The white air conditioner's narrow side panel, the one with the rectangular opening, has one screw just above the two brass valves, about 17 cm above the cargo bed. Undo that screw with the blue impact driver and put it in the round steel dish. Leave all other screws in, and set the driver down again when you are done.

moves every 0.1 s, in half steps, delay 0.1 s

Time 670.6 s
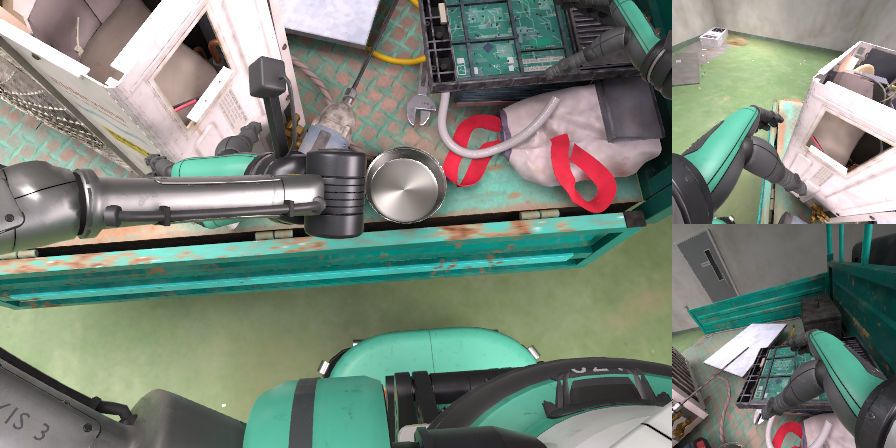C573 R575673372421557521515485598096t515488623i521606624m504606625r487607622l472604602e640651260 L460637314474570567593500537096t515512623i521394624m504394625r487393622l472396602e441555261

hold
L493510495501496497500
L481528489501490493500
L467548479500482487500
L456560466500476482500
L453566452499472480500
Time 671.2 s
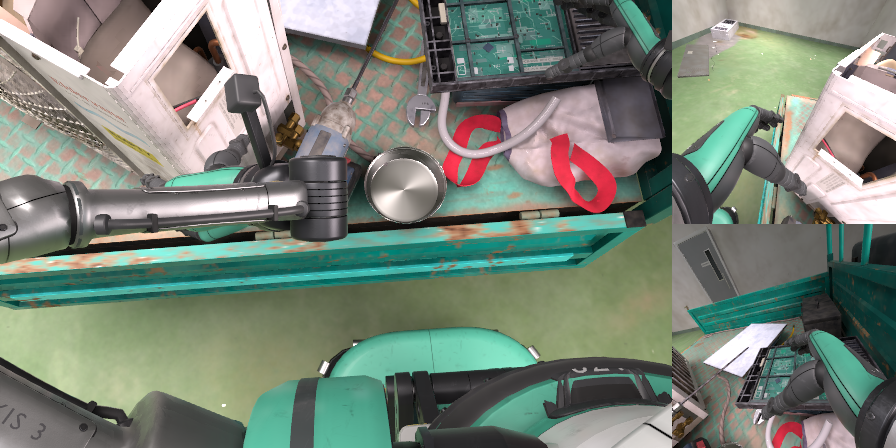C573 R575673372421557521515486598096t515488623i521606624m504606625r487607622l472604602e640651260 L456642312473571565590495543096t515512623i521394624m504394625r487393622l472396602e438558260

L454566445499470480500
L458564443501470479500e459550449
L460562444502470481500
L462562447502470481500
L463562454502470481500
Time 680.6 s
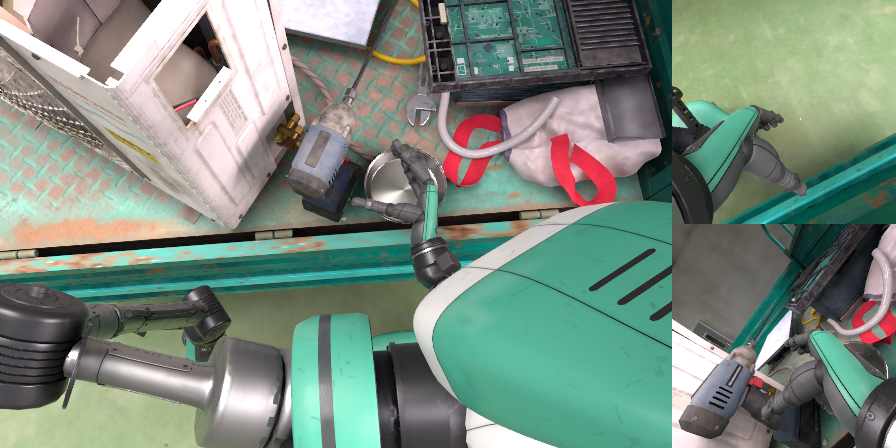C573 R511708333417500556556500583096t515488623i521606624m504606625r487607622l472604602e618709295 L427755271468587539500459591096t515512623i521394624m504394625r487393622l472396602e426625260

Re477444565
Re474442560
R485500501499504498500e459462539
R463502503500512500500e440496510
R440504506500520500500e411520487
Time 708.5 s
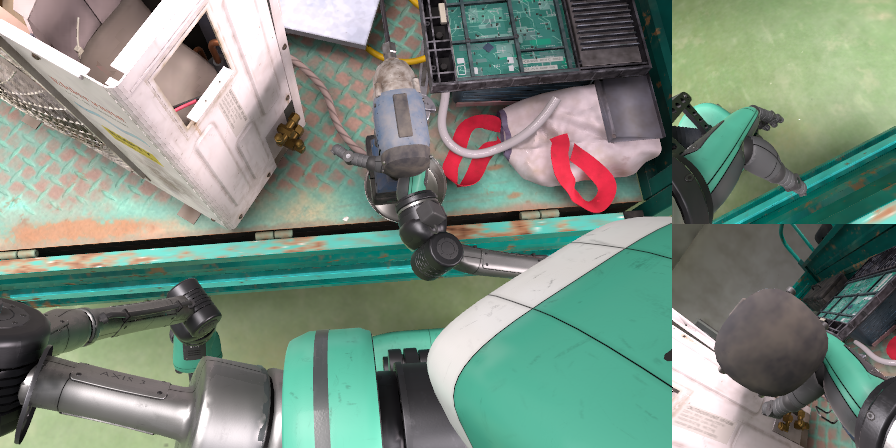C573 R504677341419506558558495582067t516492623i515606624m506543576r491536573l479534571e609699284 L427738272468586540500458591096t515512623i521394624m504394625r487393622l472396602e426610254

R499458498e485472447 L499462498e492472475
R500458496497500495500e481472445 L501462497e492474475
R502468495e482472442 L500468496e490484471
R503482496496500493500e480484447 L500484496497500499500e490498476
R501494497e485498470
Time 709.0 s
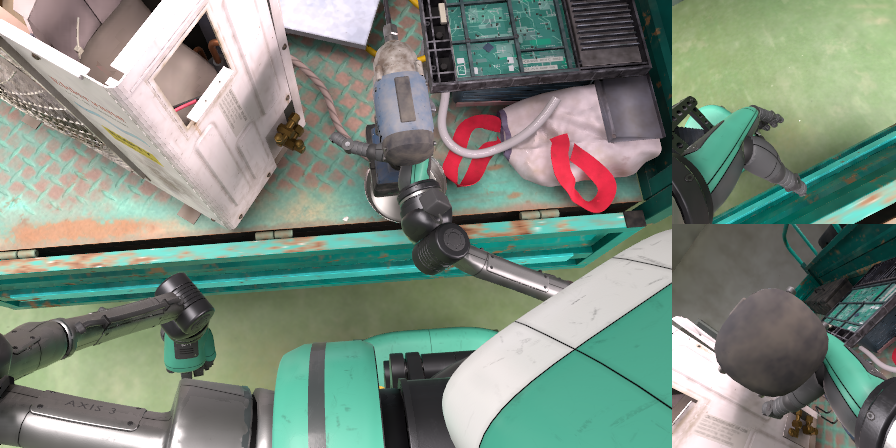C573 R504669342419506558558495582067t516492623i515606624m506543576r490536573l479534571e605692268 L427729272468586539500458591096t515512623i521394624m504394625r487393622l472396602e424603248

L501502497
hold
hold
hold
hold
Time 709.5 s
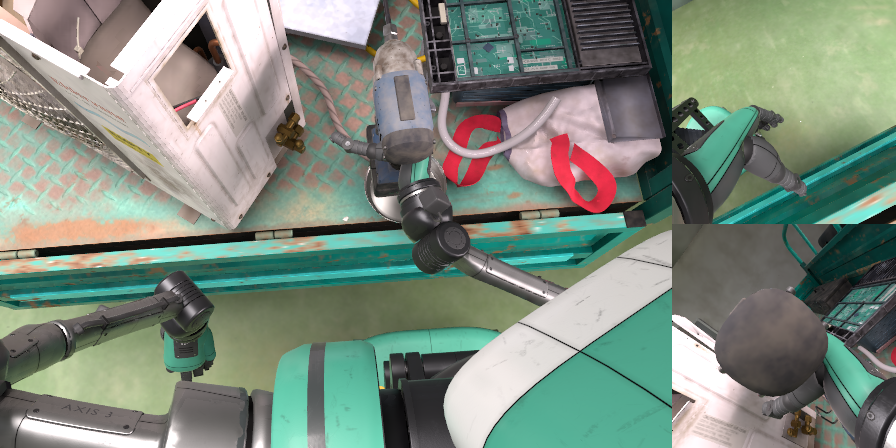C573 R504670342419507558558496582067t516492623i515606624m506543576r490536573l479534571e604692264 L427729272469587538500460591096t515512623i521394624m504394625r487393622l472396602e423604247

hold
hold
hold
hold
hold
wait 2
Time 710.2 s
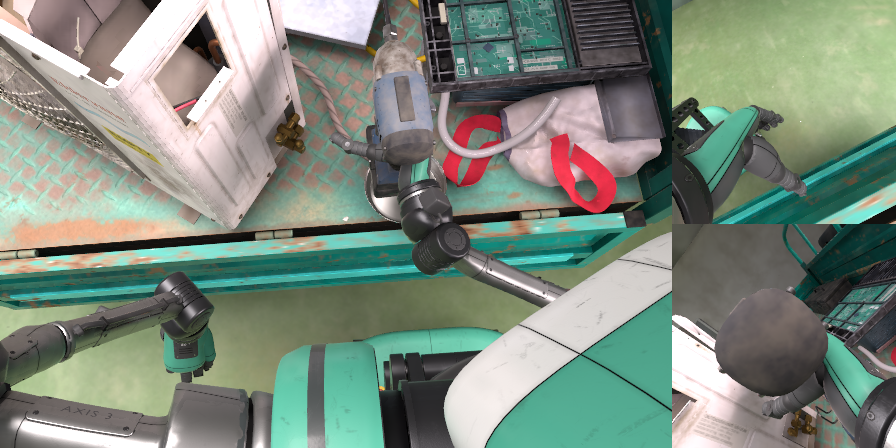C573 R504670342419507558558496582067t516492623i515606624m506543576r491536573l479534571e603692264 L427729272469587538500459591096t515512623i521394624m504394625r487393622l472396602e423604247

hold
Ri501498501
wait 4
Ri500498501
hold
hold
Ri499498501
Rr500505484
hold
Rt499500500m499505491
hold
hold
Ri500499500
Rm500505491
Ri501500500r499504484
Ri500501500
hold
Rt501500500
Ri500499500
hold
hold
hold
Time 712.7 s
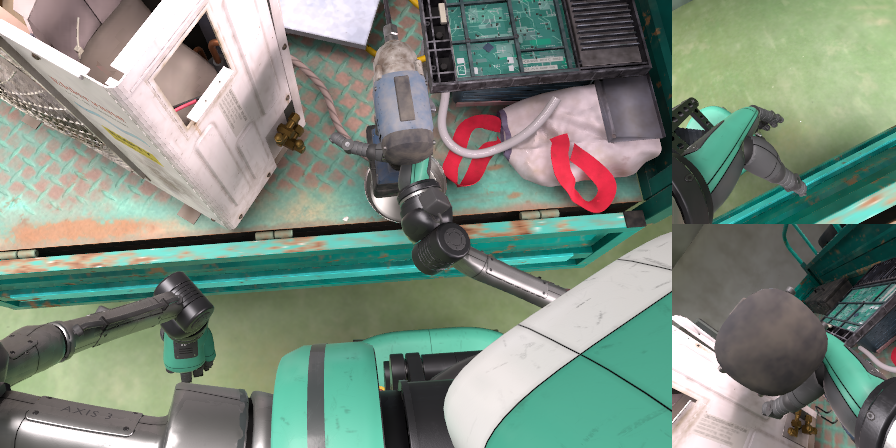C573 R504670342419507558558496582067t516492623i515605624m506543576r491536573l479534571e603692264 L427729272469587538500459591096t515512623i521394624m504394625r487393622l472396602e423604247

hold
hold
hold
hold
hold
hold
hold
Rm500505491
hold
Rr499504483
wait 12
Rt499500500
hold
hold
hold
hold
hold
Rm500505490r500504483
hold
hold
Rt501500500
hold
hold
hold
Li499500500m500513500r500505501
Li496500500m500539491r500528499l501515506
Li495500500m501556468r501560478l505546502
Li495500500m502546454r502559452l507563478
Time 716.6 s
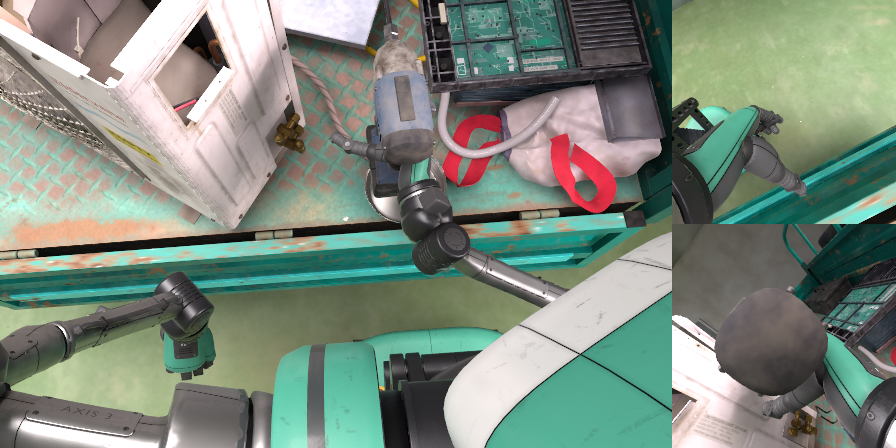C573 R504670342419507558558496582067t517492623i515605623m506543576r491536573l479534571e603692264 L427729272469587538500459591089t515512623i519395624m504421621r487412622l473405606e423604247

Lm502523460r504534447l506547454
Rr499504484 Lm501506479r502508466l503519457
Lr500500488l500500479
Ll500499493
Lm500500499r500500499l501500498
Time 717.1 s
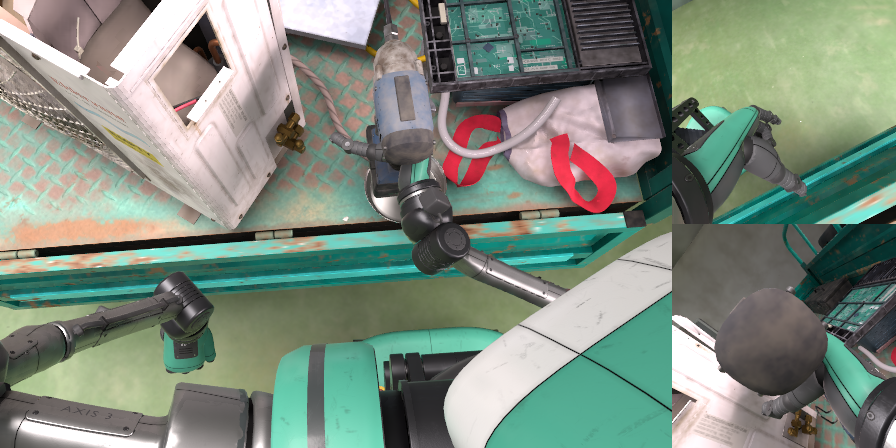C573 R504670342419507558558496582067t517492623i515605623m506543576r491536573l479534571e603692264 L427729272469587538500459591072t515512623i515395624m506456575r490460567l478461562e423604247

hold
hold
R507494496499500489500t499500500m499505491 L509502500505494497500t500497501i500508502l500500499
R516494496500500482500 L520504504508486494500t500492502i500514502
R526494494501500475500 L529506508513478491500t500489501i500516497
R532494493503500470500 L536508513517472489500t500489501i500512494
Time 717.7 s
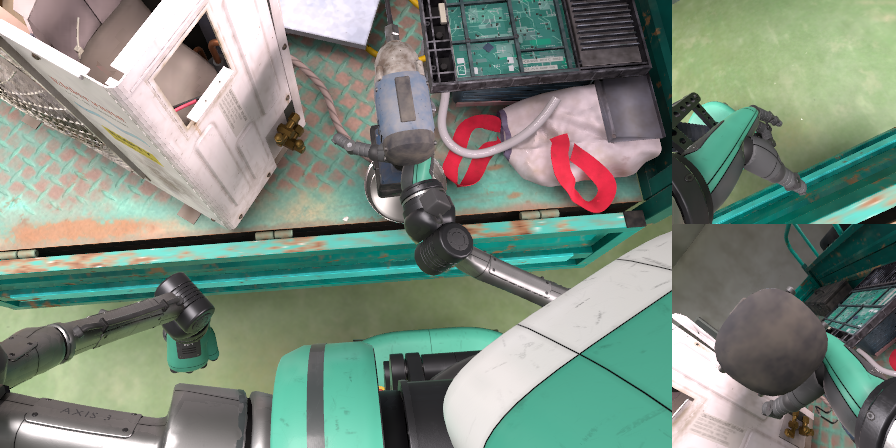C573 R505670342419510558557493582067t516492623i515605623m506543576r491536573l479534571e605692264 L429730272469586539494457590065t515509624i515402625m506456574r490460566l479461560e423604246

R540498491503500462500 L539510514518468487500t500491498i500510486
R546498490502498459500 L539510516518468487500t500491493i501511485
R548496489502494459500 L538508521519470488500t500489486i502510489
R548494489503490458500m500505491 L539506523521472487500t501489484i502510495
R548492489505488457500 L538504526521472487500t500490488i501510499
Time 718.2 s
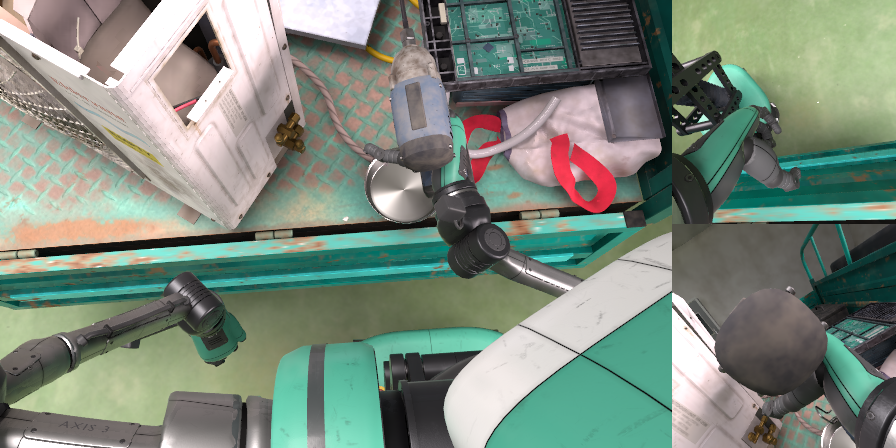C573 R516672340424530557551474582067t516492623i515605623m506543576r491536573l479534571e617690265 L438732277466583544466446577036t516491618i516424608m506456574r490460566l479461559e422609242

R547490492505488457500 L539504528521470487500t501488494i500505500
R547492492504488460500t501500500 L536502531521472487500t501489498i500505500
R546494493506486459500 L534500532522472486500i500501500
R546498493506486459500 L533498535522472486500t500500499i501504498m500500499r500500499
R545500495509486460500 L534498537523474488500t499505500i500502500m500501500r500500501
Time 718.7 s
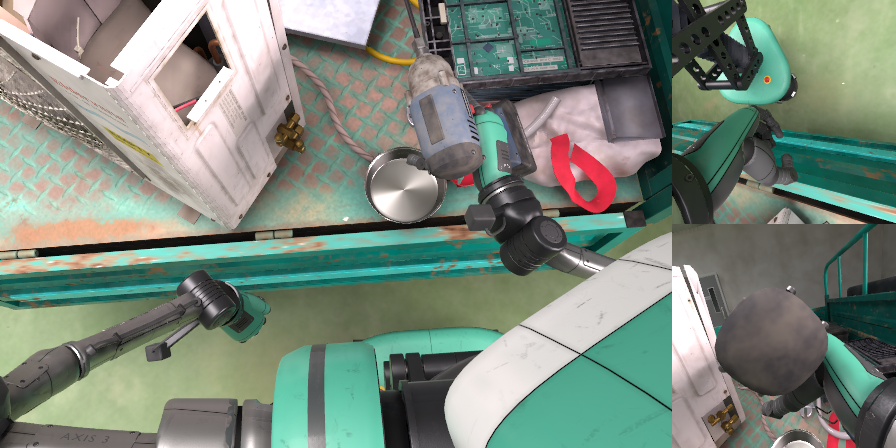C573 R528673338431551551529455584067t516492623i515605623m506543576r491536573l479534571e633683269 L448733286464579550441439553015t517475606i517433608m506456574r490460566l479461559e421613239

R545502495509486460500 L532496537523474488500t500499500m500500501r500500501
R543502496510486462500r499504483 L531494538525474487500m500500501
R540504495510484462500 L530490541525474487500
R541504497510484462500 L530490541525476487500i500502500r500500499
R539504498512484462500 L529486544525476487500t500494498i501507497m500500498r500500497l500500498
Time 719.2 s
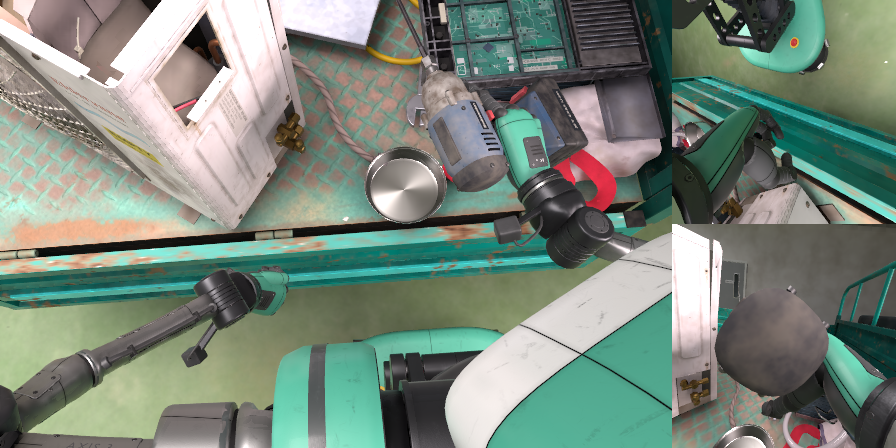C573 R540677337443566549502442581067t517492623i515605623m506543576r490536573l479534571e649672272 L456732297459572556424439523013t517474606i517435608m506457574r490460567l479461559e420620236

R538504499513484464500m500505491 L527484545527476486500t500498500i500499500m500499500r500500499l501500500
R535506498513484464500 L525480546528476488500i499498501m500500501r500500501l500500501
R533504499516484465500 L524480544528478488500m500500501
R530506498516482465500 L523476546528478488500i500499500
R530506498517482467500t499500500 L522474547530478489500
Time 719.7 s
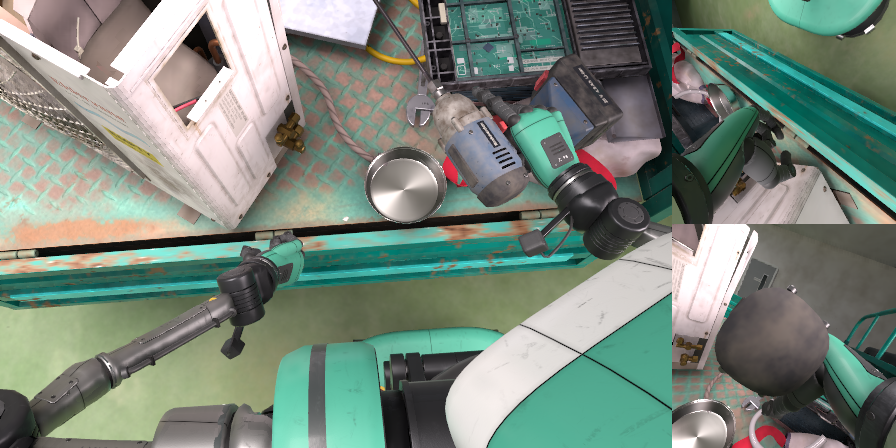C573 R549681338457574551472435571067t517492623i515605623m506543576r490536573l479534571e659660271 L463727309454563563416446492010t517471606i517435608m506457575r490460566l478461560e420627234

R529508499517482467500 L520470548531478491500
R526508498518482469500 L519468546531480491500
R523510497519482470500r500505484 L517466547531480491500
R521512496519482470500 L514464546532480493500
R519512497520480472500 L515460544533482495500
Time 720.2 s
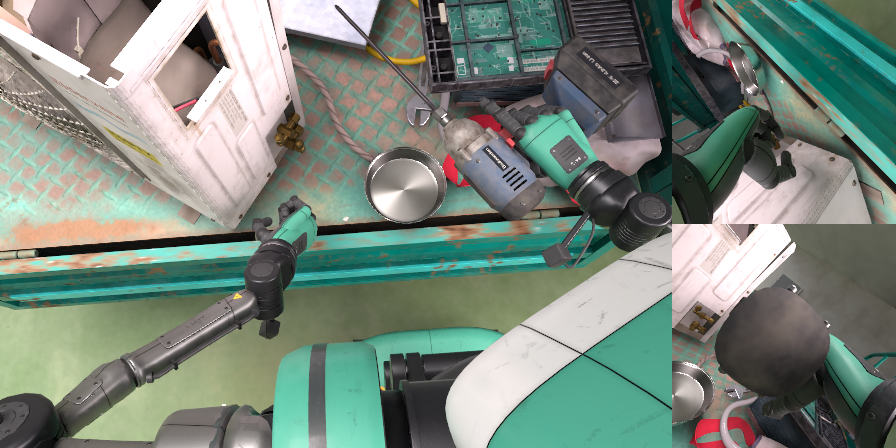C573 R556685338468575558444436553067t516492623i515605623m506543575r491536573l479534571e665652269 L468719323446550568416461462010t517471606i518435607m506457574r490460566l478461560e422637233

R518514495520480474500 L515458544533484495500
R515518495521480476500 L516456541533484495500
R512520494520478477500r499504484 L514454538534484496500
R506524495516478483500 L515452535535484498500
R501528497510478488500r498505484 L514452533535484498500
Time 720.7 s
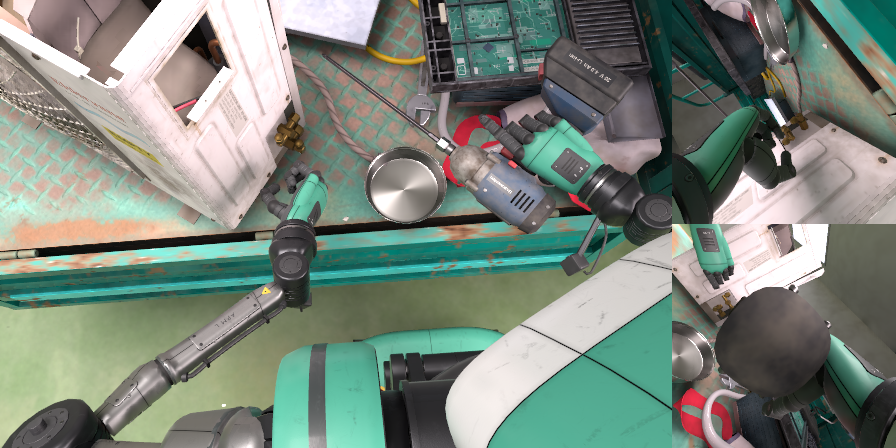C573 R560692339472569567423442527067t516492623i515605623m506543575r491536573l480534571e667649267 L472707335437532571422480440010t517471606i518435607m506457574r490460566l478461560e427652231

R496532497504480494500 L514454527530488498500
R496526497501484497500 L513460521525492501500
R496518496497488499500 L509470513519494502500
R498508496 L505480506513496500500
R504498498499498498500 L503490501
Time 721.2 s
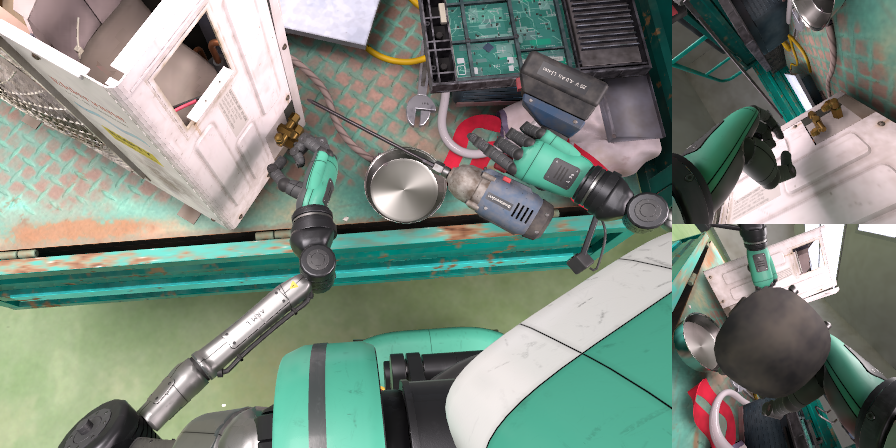C573 R558700339464566566418444511067t516492623i515605623m506543575r491536573l480534571e665656264 L475695341430516570429498430010t517471606i518435607m506457574r490460566l478461560e434664231

L502496499
L501498497503500501500
hold
Rm499506492 L501500497500500500500
L499498498
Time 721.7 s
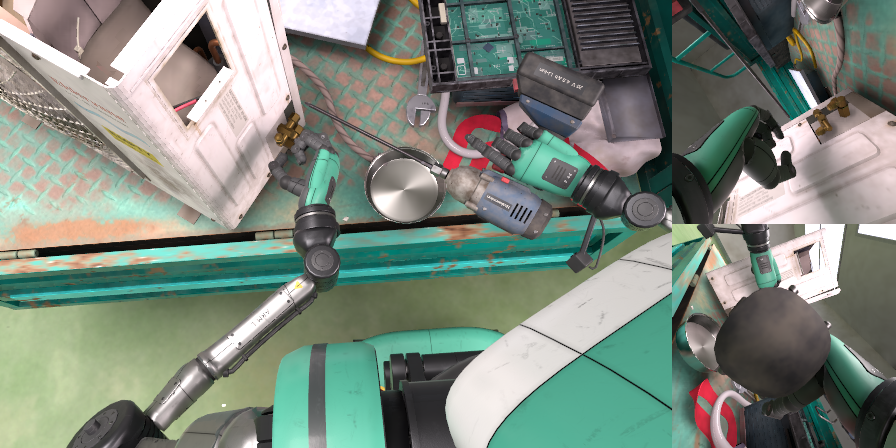C573 R558701339464566566417444510067t516492623i515605623m506543575r491536573l480534571e664657263 L475694342430513570430500429010t517471606i518435607m506457574r490460566l478461560e435665231

hold
hold
Rt501500500
hold
hold
hold
hold
Rt499500500
hold
hold
Rm500505491
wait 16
Rm499506492
hold
hold
hold
hold
Rm500505491
hold
hold
Rr499505485
hold
hold
hold
hold
hold
hold
Rr498505485
hold
hold
hold
hold
hold
hold
hold
hold
Rr499505485
hold
R503498496497498499500
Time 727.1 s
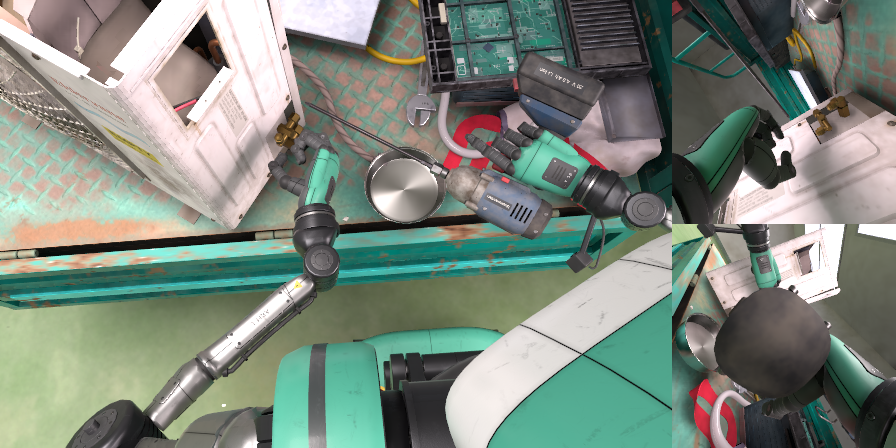C573 R558701339464566566418444510067t516492623i515605623m506543576r490536573l480534571e664657263 L475694342430514570429500429010t517471606i518435607m506457574r490460566l478461560e435665231

R497504499
R492510502
R488512506500498500500
R488510506
R488504504
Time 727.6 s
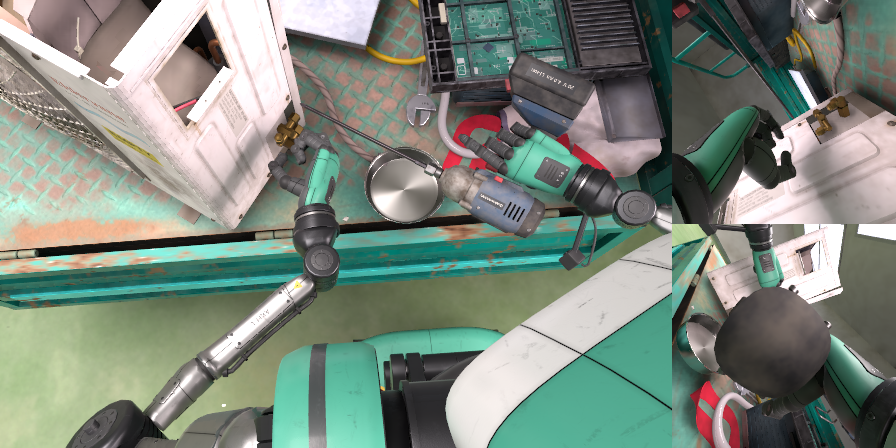C573 R556704341462566565418444509067t516492623i515605623m506543576r491536573l480534571e661662263 L475694342430514570430500429010t517471606i518435607m506457574r490460566l478461560e435665231

R491496505
R496496502
R500496500
R503494496
hold
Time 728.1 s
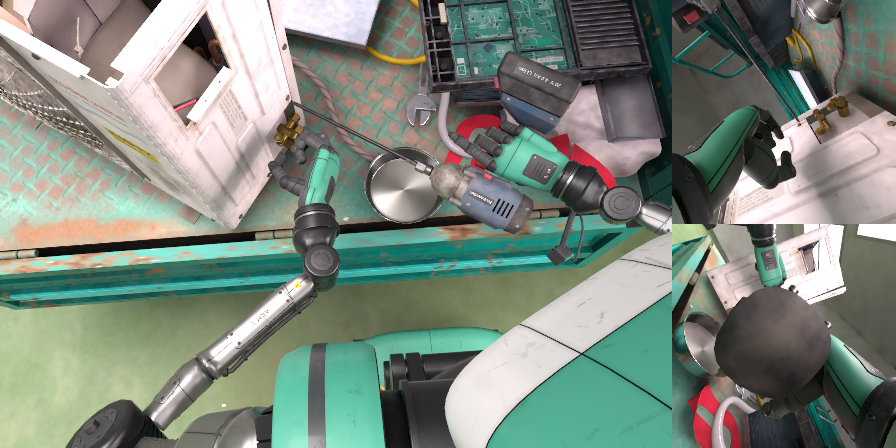C573 R552705343462565565418443509067t516492623i515605623m506543576r491536573l480534571e659664266 L475694342430514570429500429010t517471606i518435607m506457574r490460566l478461560e435665231

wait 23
Rm500505490l500505478
hold
hold
hold
Rm500505491l499504478
hold
hold
hold
hold
hold
Rm499505491
hold
hold
hold
hold
hold
Rr499505484
hold
hold
hold
hold
R504490498
R503488501
hold
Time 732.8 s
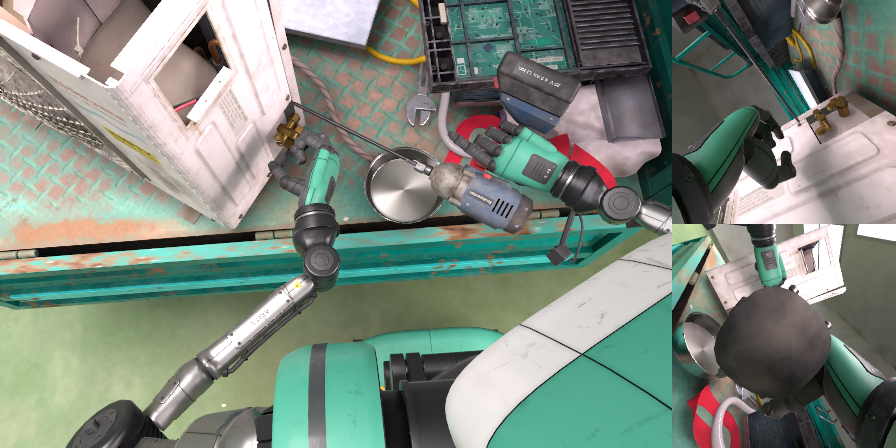C573 R552705343462565565418443509067t516492623i515605623m506543575r491536573l480534571e659664266 L475694342430514570429500429010t517471606i518435607m506457574r490460566l478461560e435665231

R505494497
R503494496
L501498497
R501494497
R502494499
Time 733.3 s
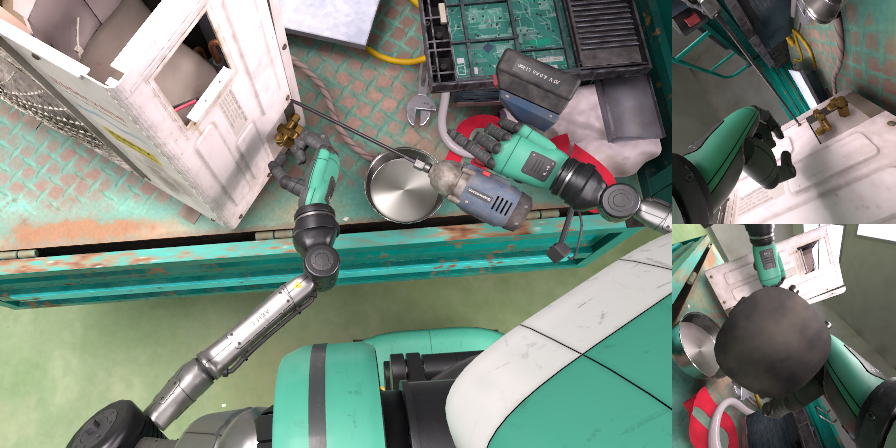C573 R552705343462565566418443509067t516492623i515605623m506543575r491536573l480534571e659663267 L475694342430514570429500429010t517471606i518435607m506457574r490460566l478461560e435665231

R501494497
R501494497m500505491
Rl499504479
Rr498505485
hold
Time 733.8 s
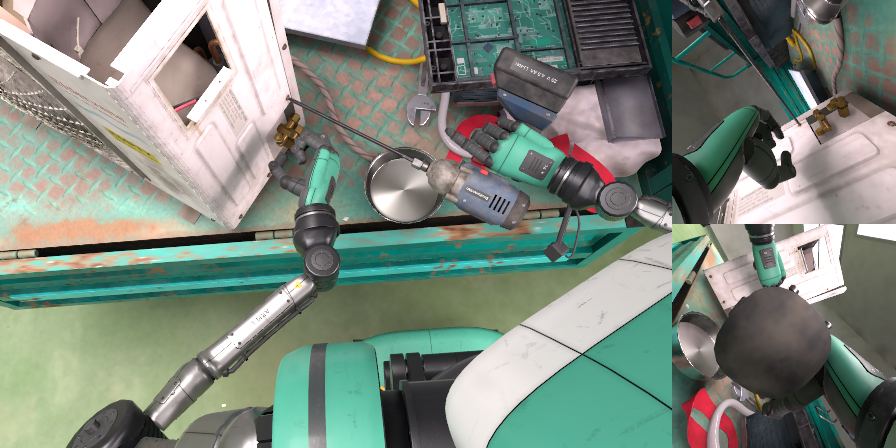C573 R551705344462565565418443509067t516492623i515605623m506543575r490536573l479534571e659663268 L475694342430514570429500429010t517471606i518435607m506457574r490460566l478461560e435665231

hold
hold
hold
hold
Rm500506492
hold
hold
hold
hold
Rm499505491r499505485
hold
hold
hold
Rm500505491
hold
Rl500504478
hold
hold
hold
Rl499504478
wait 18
Rr499505484
hold
hold
R501494497
R499494498
R497492504
R498492505
R501490506m499505491
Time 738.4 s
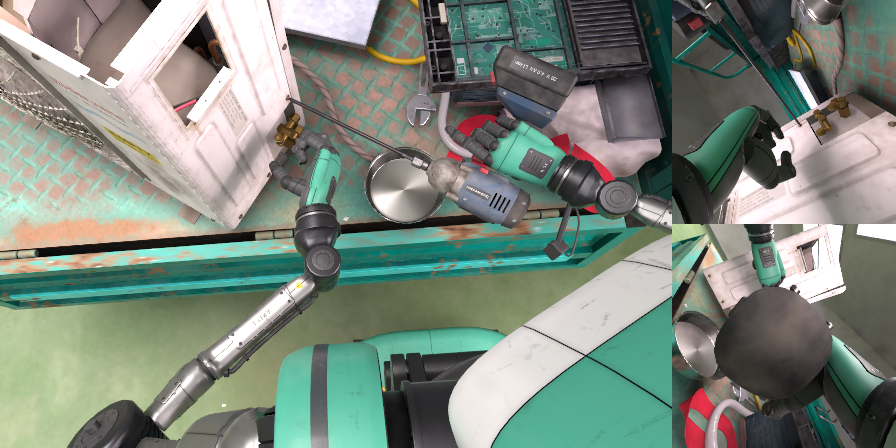C573 R551704345462565566418443509067t516492623i515605623m506543575r491536573l480533571e658663269 L476694342430513570429500429010t517471606i518435607m506457574r490460566l478461560e435665231

R501490506 L497500499
R501492506499500498500r498505485
Rt499500500
hold
hold
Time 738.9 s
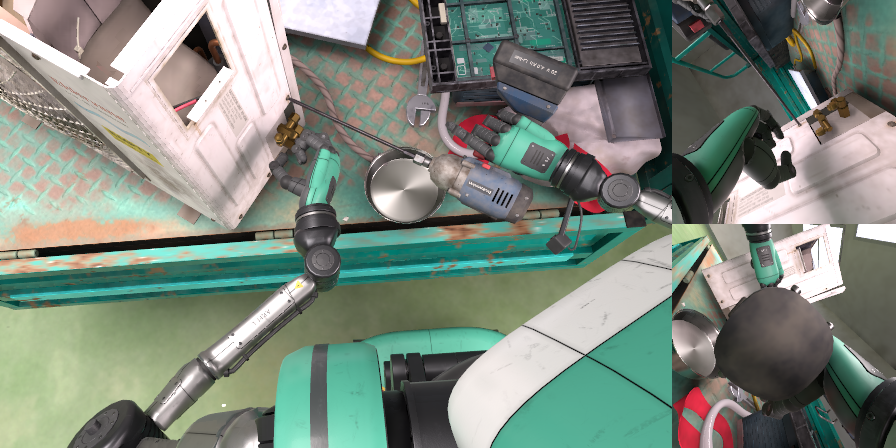C573 R551703346461565565418443507067t516492623i515605623m506543575r490536573l480533571e658663269 L475694342430513570430500429010t517471606i518435607m506457574r490460566l478461560e435665231

R499494498
hold
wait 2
Rt500508502i500492502m500502497r499505490l500506485
R496494502t500512502i500488503m500501498r500504492l500505487
Rt500518503i500483504m500500497r500503491
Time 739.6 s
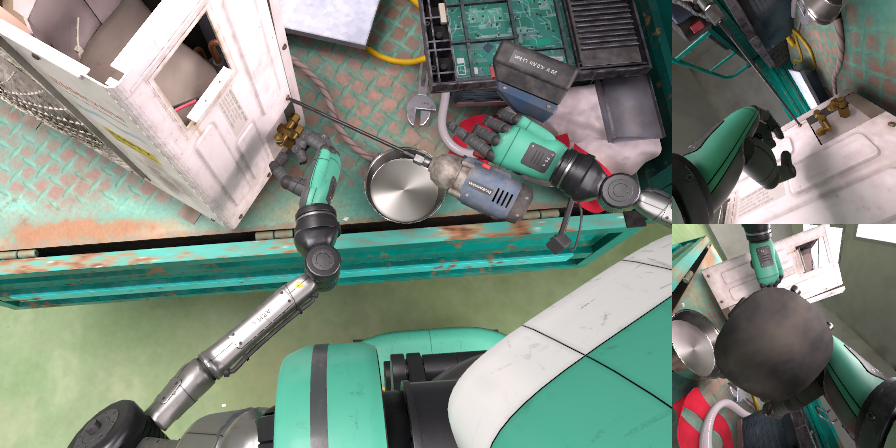C573 R551703346461565565418443508062t515494623i515601625m506542576r491536573l480534572e658663269 L476694342430513570429500429010t517471606i518435607m506457574r490460566l478461560e435665231

Rt500520502i500482503r499503491l500504488
Rt500511501i500491501
Rt500505500i501496500m500500496
Rt500501500i501500500
R494498501t499499500i500503500
